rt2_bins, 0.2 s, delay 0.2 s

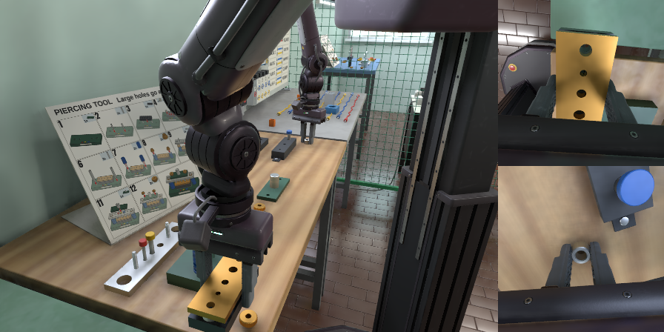R -21 -594 15, 0 0 -100, 68 -73 0, 21. L 380 200 88, 0 0 -100, 85 -53 0, 50. Base. Camera 422 571 427, -17 -90 -39, -98 19 0

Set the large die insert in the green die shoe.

0 129 130 133 128 128 128 255 128 128 128 128 128 128 162 128 128 128
